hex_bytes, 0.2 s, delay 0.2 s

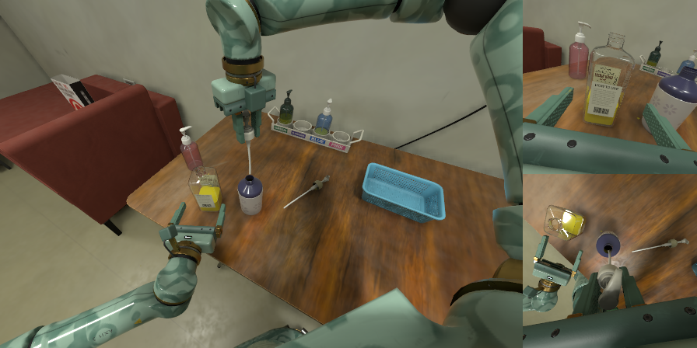R -29 255 350, 1 100 0, 82 0 58, 29. L -166 466 289, 4 13 99, 100 1 -4, 104. Base. Head -20 48. Camera 556, 0 74 67, 100 0 0

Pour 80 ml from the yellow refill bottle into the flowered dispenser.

800800800800800800C898008008008008008000D0800800800800800
